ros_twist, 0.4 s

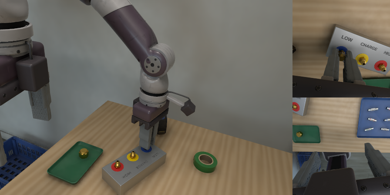R 427 -156 224, 0 0 -100, 0 -100 0, 94. L 595 72 61, 0 -1 -100, -42 -91 1, 14. Camera 629 -383 434, -10 88 -47, 98 16 10

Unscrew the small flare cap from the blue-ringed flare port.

right_twist: {linear: {x: 0.000, y: 0.000, z: 0.000}, angular: {x: 0.00, y: 0.00, z: 0.00}}
right_gripper: {position: 0.094}
left_twist: {linear: {x: 0.000, y: 0.000, z: 0.000}, angular: {x: 0.00, y: 0.00, z: 0.04}}
left_gripper: {position: 0.026}
